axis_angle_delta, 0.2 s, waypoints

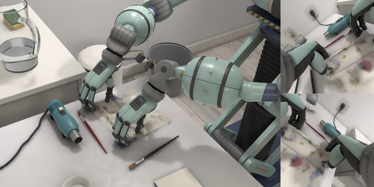R 687 -139 15, 0 1 -100, 99 16 0, 45, tips 15 19 124, 21 77 125, 4 83 125, -12 75 122. L 678 20 15, 0 0 -100, -100 -2 0, 41, tips 15 -19 124, 21 -74 125, 4 -75 125, -12 -70 122. Camera 1090 647 786, -44 -63 -64, -84 54 5

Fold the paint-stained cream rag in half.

right position: -0.1 0.0 -0.4; rotation: 0.56 -0.83 -0.05 0.4; gripper: 4.6; thumb: 0.0 0.0 0.0; index: 0.0 -0.1 0.0; middle: 0.0 0.1 0.0; ring: 0.0 0.0 0.0
left position: 0.0 0.0 -0.4; rotation: 0.37 -0.59 -0.72 0.7; gripper: 4.1; thumb: 0.0 0.1 0.0; index: 0.0 0.0 0.0; middle: 0.0 0.0 0.0; ring: 0.0 0.0 0.0
